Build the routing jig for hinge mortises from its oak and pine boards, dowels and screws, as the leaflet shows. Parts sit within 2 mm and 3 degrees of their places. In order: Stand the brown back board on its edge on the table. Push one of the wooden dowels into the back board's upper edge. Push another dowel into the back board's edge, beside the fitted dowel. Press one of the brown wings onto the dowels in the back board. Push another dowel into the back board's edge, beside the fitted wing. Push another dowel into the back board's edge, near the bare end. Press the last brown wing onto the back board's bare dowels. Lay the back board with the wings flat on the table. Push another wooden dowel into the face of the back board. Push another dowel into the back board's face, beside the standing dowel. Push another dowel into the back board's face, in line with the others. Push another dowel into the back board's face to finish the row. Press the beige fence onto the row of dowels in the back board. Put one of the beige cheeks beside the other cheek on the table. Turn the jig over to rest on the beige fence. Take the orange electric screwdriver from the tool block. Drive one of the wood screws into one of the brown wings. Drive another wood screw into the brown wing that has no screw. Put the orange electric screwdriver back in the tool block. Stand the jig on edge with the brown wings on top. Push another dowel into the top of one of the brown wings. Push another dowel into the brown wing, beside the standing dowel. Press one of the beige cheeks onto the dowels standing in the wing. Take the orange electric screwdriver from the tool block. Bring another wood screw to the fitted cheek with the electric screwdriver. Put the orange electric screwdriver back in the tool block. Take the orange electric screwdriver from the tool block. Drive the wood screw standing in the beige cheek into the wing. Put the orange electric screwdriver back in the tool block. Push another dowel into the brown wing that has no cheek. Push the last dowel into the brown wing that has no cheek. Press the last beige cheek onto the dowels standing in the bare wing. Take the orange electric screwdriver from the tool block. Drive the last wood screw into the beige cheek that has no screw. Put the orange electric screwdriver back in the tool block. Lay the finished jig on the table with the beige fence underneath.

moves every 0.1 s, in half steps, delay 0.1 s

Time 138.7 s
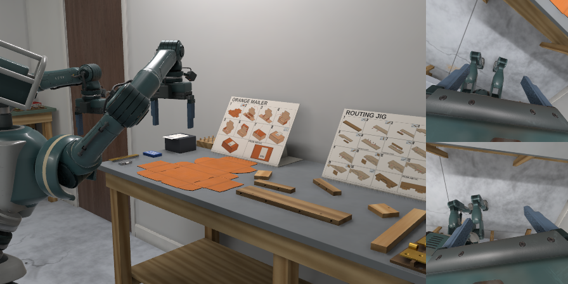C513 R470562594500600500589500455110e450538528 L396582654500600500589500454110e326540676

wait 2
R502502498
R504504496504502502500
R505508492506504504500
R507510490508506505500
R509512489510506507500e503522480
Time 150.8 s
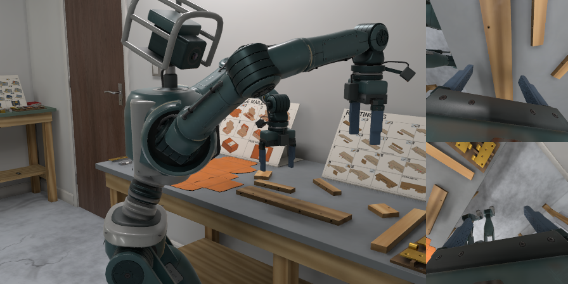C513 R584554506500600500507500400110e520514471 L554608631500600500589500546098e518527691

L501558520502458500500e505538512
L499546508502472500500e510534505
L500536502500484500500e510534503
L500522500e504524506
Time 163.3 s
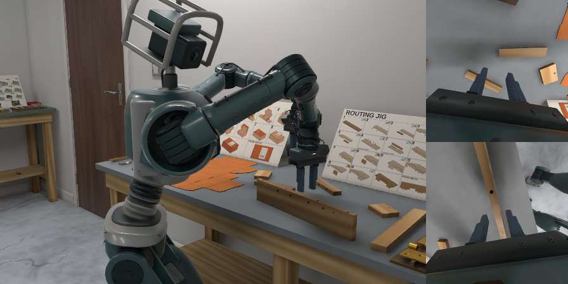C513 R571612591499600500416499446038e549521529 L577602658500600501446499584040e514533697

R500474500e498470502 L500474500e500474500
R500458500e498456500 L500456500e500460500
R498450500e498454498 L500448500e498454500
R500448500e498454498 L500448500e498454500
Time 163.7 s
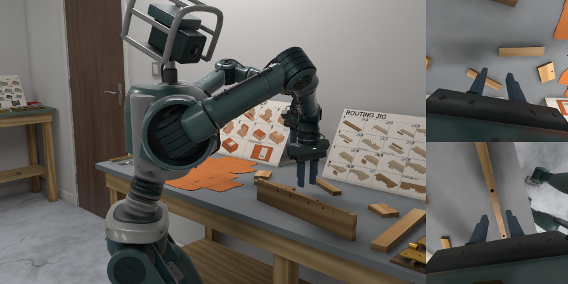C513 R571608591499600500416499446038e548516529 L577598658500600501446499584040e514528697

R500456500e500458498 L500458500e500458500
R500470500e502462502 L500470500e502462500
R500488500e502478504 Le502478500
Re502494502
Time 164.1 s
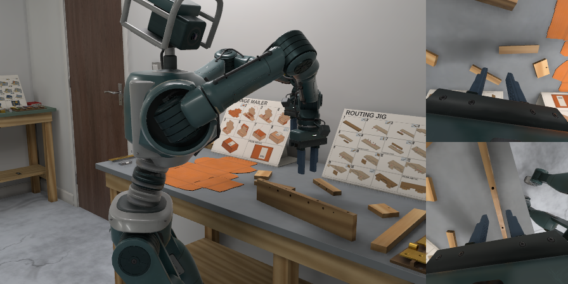C513 R571598591499600500416499446038e548507529 L577587658500600501446499584040e514519697

hold
hold
hold
B499501500
B496503498
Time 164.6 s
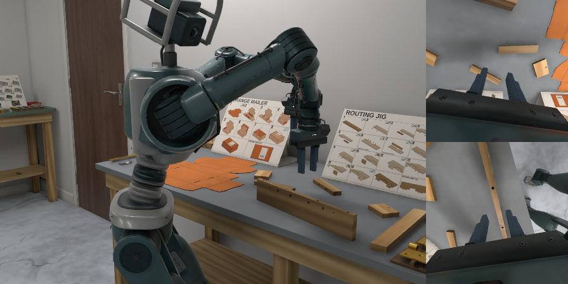C513 R571597591499600500416499446038e549506529 L577587658500600501446499584040e514518697

B492507496
B488511495
B484514493
B480517491
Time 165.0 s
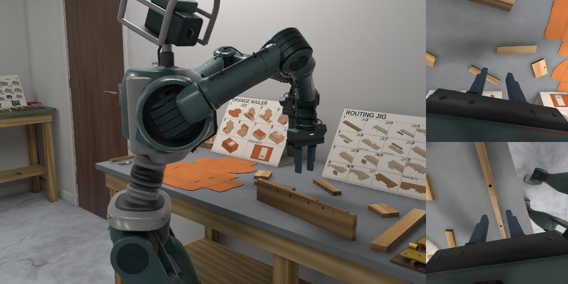C513 R568597593499600500415499447038e545506531 L574587660500600501447499585040e512518699

B476521490
B473524489
B470526487
B467529485
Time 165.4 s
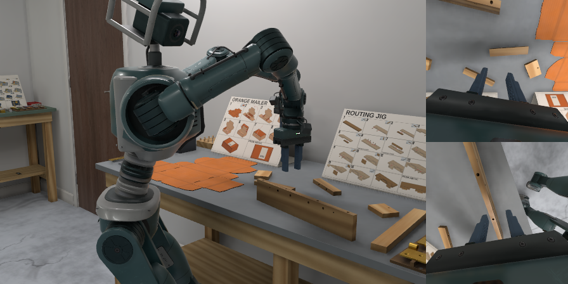C513 R558597597499600500414499449038e533506537 L566587664500600501449499586040e505518705

B464532484
B462534483
B460536482
B458537482
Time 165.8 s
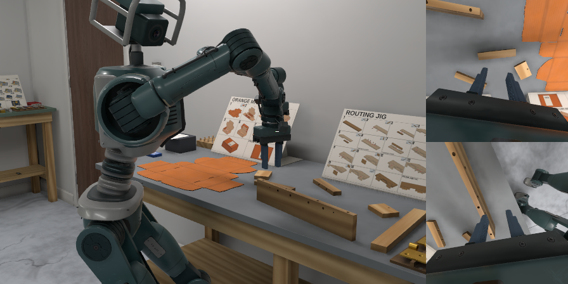C513 R546597604499600500412499453038e516506546 L556587671500600501453499588040e496518716

B456539481
B455540480
B455541480
B455541480
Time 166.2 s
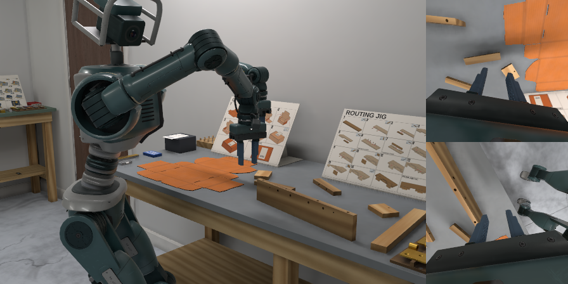C513 R526597616499600500409499458038e495506558 L540587682500600501458499591040e484518729

B454541479
B454541479
B455541480
B456540481
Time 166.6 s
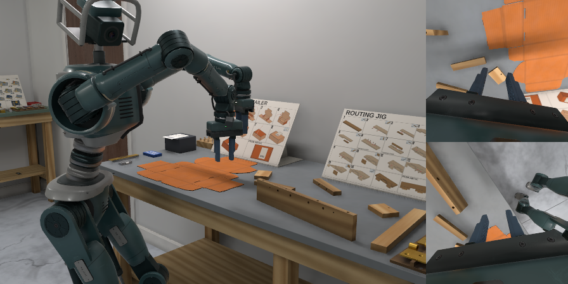C513 R507597629499600501407499464038e473506572 L526587693500600501464499593040e473518744

B457538481
B458537481
B461535482
B463533484
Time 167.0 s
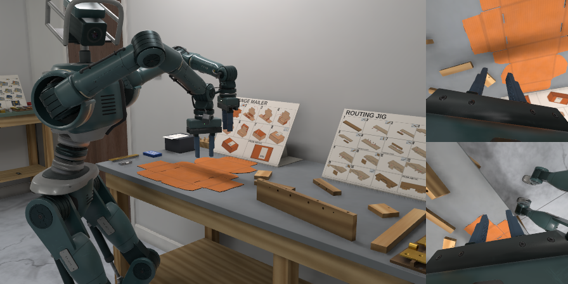C513 R491597641499600501405499469038e454506587 L513587705500600501469499595040e463518758

B465531485
B468528486
B470526487
B474523488
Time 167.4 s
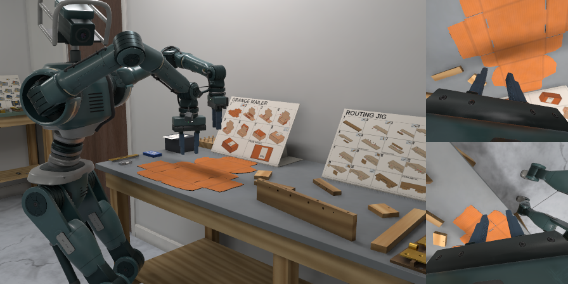C513 R478597652499600501404499474038e438506600 L504587715500600501474499597040e455518770

B478520490
B482517492
B485513494
B489509495
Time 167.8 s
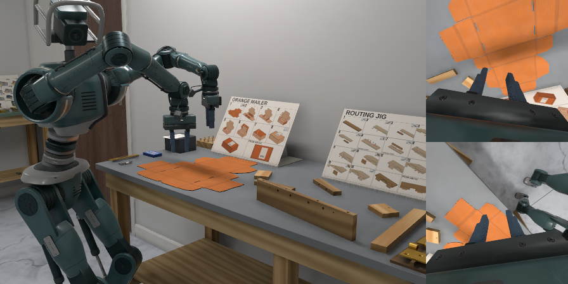C513 R470597660499600501403499476038e429506609 L498587722500600501477499597040e451518779

B492506497
hold
hold
hold
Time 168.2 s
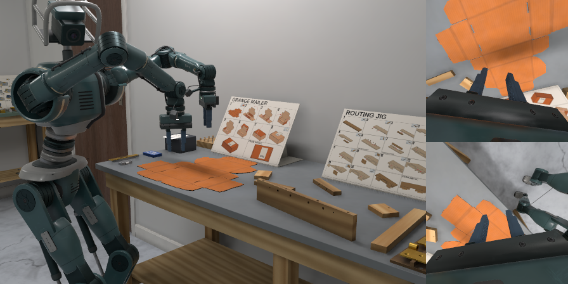C513 R467597663499600501403499477038e425506612 L495587724500600501478499597040e449518782

hold
hold
L499474510502510500480
L501444520502520498500
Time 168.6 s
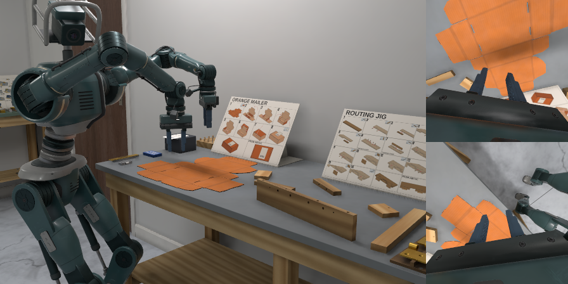C513 R467597663499600501403499477038e426506612 L495587724500600501478499597040e449518782

L500418528504528498500
L499406536504532498500
L499402546506536498500
L500408558506536498500e471480520
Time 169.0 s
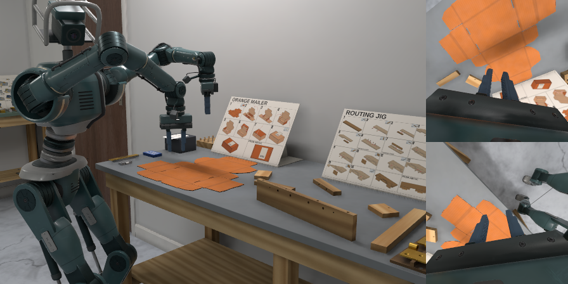C513 R467597663499600501403499477038e426506612 L495571730502600503496497600020e445515785

L501426576506536500500
L499446594508536501500
L499472606508538501500
L500490612508538501500
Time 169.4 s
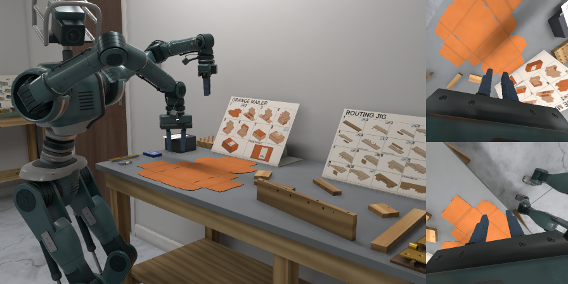C513 R467597663499600501403499477038e425506612 L495555745503600506522493597020e438513791

L502500614508538501500
L500500614508536501500e463532540
L500500614508536501500e463530536
L500500614508536501500e468530530
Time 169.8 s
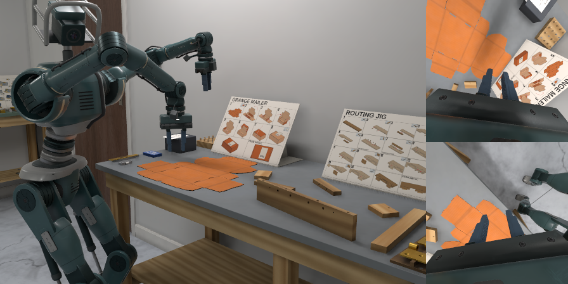C513 R467597663499600501403499477038e425506612 L495554769505599510548489587020e430521801

L500502614510538503500
L500500614510538503500
L500500612510536503500
L500500614510536503500
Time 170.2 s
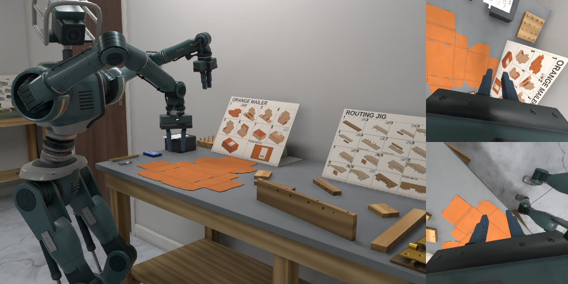C513 R467597663499600501403499477038e426506612 L495554793507599514570485570020e424527806

L502500614510538503500
L502500614510536503500
L502498614510536503500
L502500612510536503500
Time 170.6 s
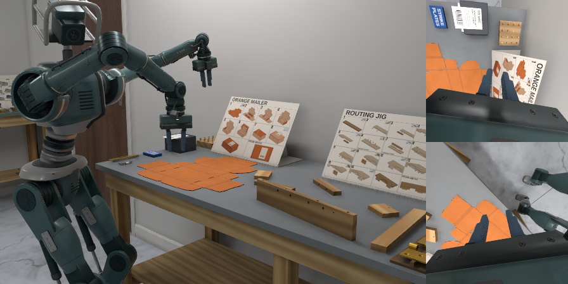C513 R467597663499600501403499477038e426506612 L494554817509598517586484549020e421531808

L500508614512538505500
L500520608512536505500
L503544598512536505500
L504568582512536505500
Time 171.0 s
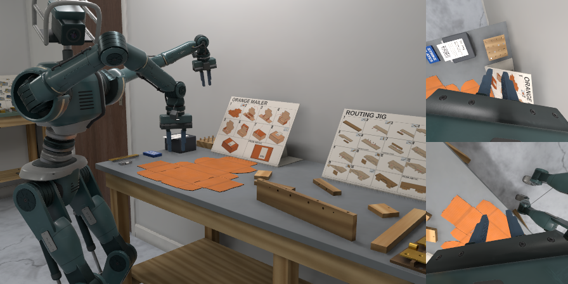C513 R467597663499600501403499477038e426506612 L494556841510597520596485523020e422531808

L503588564512536505500
L505598548512536505500
L503604540512536505500
L503606538512536505500
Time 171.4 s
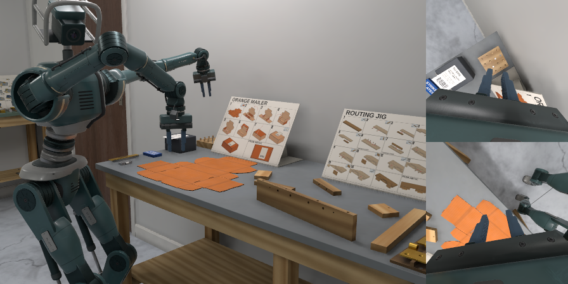C513 R467597663499600501403499477038e426506612 L494570854511596524599488500020e421535809

L503608536510536505500
L504604534510536507500
L502600528510534507500
L503590518510530505500
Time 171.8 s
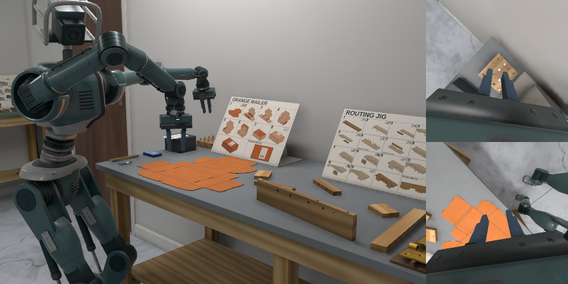C513 R467597663499600501403499477038e426506612 L494593862514595527596494474020e422540809

L503576510508520503500
L504556504504514502500
L502530500e508512497
L500510498e498508502
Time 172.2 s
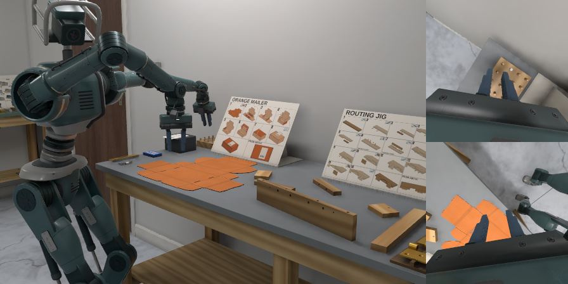C513 R467597663499600501403499477038e426506612 L494612866515594530589500455020e426542807

Le498502502
hold
hold
hold
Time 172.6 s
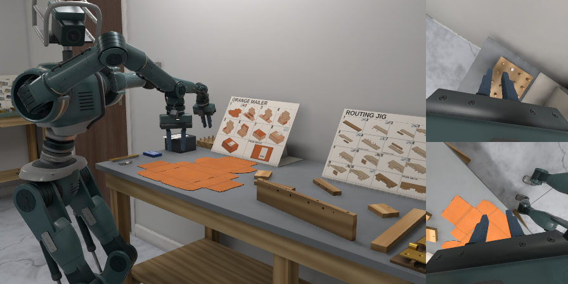C513 R467597663499600501403499477038e425506612 L494613866516594530589500454020e425543807

hold
L504518498
L506538494
L506550494502502500500
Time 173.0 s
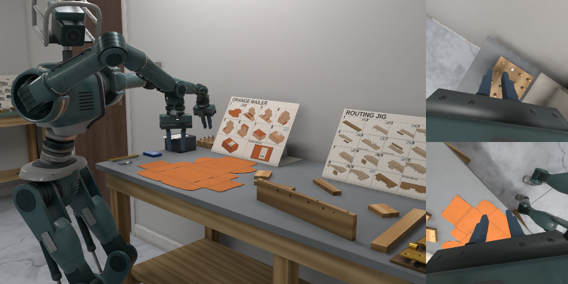C513 R467597663499600501403499477038e425506612 L494614865516594530589500454020e426543807

L504552496
L504546496
L502536498
L500520500
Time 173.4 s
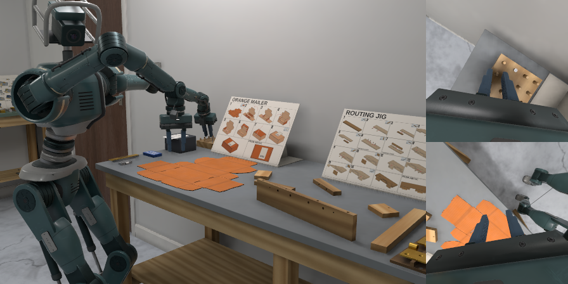C513 R467597663499600501403499477038e425506612 L495626864516594531589500454020e431547804

hold
L500500500
L500500498500500500480
hold
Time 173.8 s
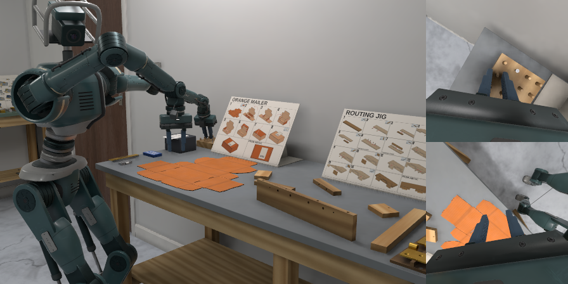C513 R467597663499600501403499477038e425506612 L495627864516594531589500454020e432549803

L500500500
hold
hold
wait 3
R500486500 L500476500
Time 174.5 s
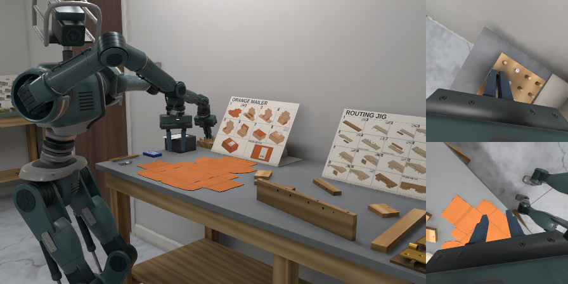C513 R467597663499600501403499477038e425506612 L495627864516594531589500454006e432549803

R500474500 L500446500
R500470500 L498420500
R500474500 L498406500
R500484500 L500400502
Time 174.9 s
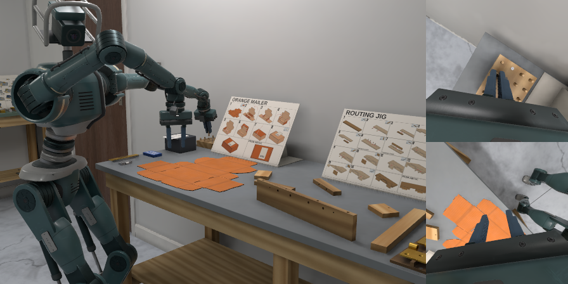C513 R467593663499600501403499477038e424504611 L495617864516594531589500454006e427544806

R500494500 L500396502
L500396500
L500396500
L500404500
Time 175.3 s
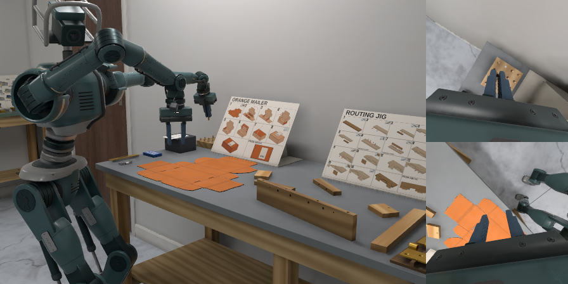C513 R467591663499600501403499477038e424504611 L495596864516594531589500454006e422541809

L500414500
L500432500
L500448500
L500472500500500500500
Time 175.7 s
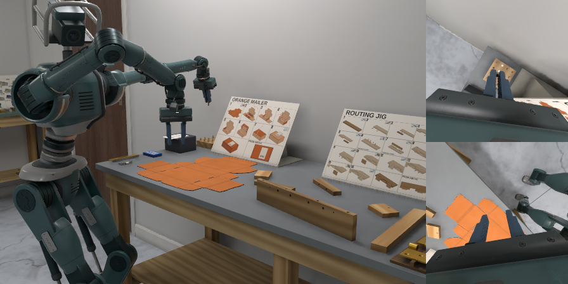C513 R467591663499600501403499477038e424504611 L495578864516594531589500454006e423537808

hold
hold
hold
hold
hold
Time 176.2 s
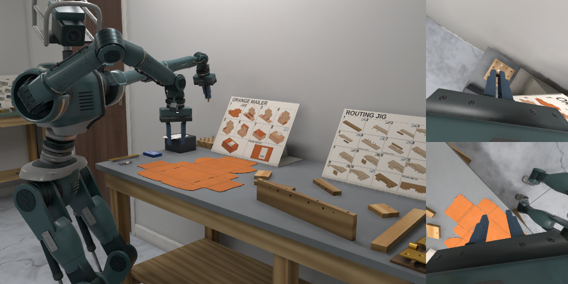C513 R467591663499600501403499477038e424504611 L495574864516594531589500454006e424536807

B502498501
B506495502
B510492504
B514488506
B518485508
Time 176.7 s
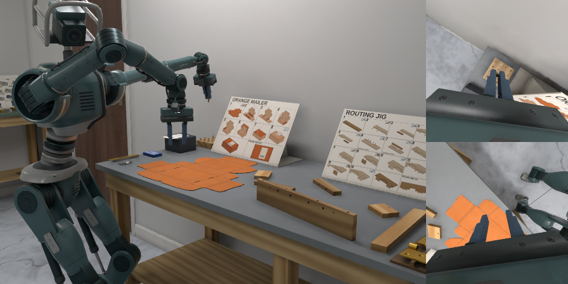C513 R469591661499600501403499477038e426504609 L496574863516594531589500454006e425536805

B522481510
L502498498 B525479511
B528476512
B532474514
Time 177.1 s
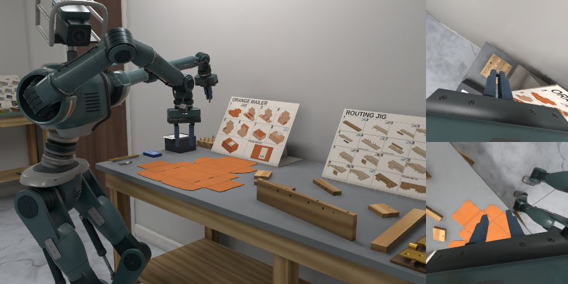C513 R476591654499600501403499474038e434504601 L497574857515594531590500457006e428536797

B535471515
B537469516
B540466517
B543464519
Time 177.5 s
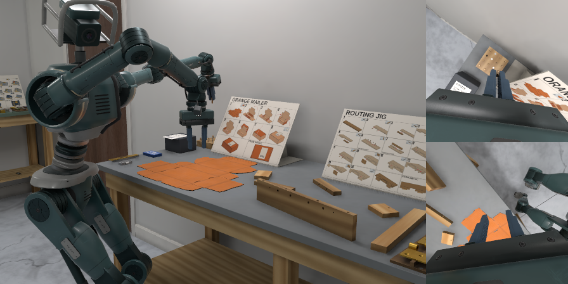C513 R487591645499600500404499471038e448504589 L500574849514594532592500460006e434536785

B544464519
B545463520
B547461520
B547461520
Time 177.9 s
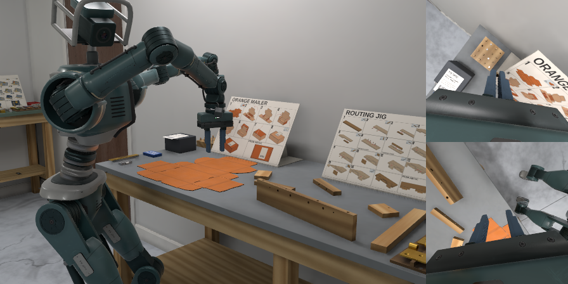C513 R504591631499600500406499465038e468504574 L505574835512594532594500466006e442536769

B547461520
B547461521
B547461521
B547461521
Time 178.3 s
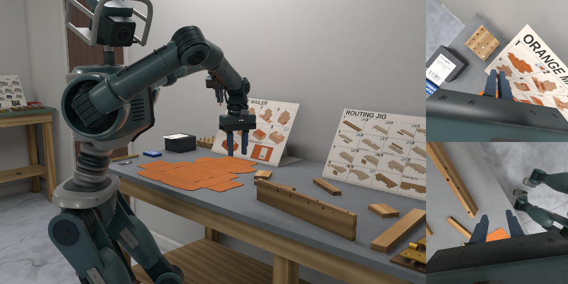C513 R522591619499600500409499459038e489504560 L511574822510594533596500472006e452536752

B545462519
B544463519
B543465518
B540467517
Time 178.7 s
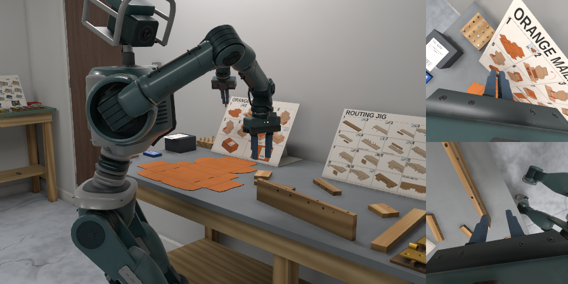C513 R540591608499600500411499454038e511504547 L517574810508594534597500477006e463536737

B538469516
B534471515
B531474514
B529476513
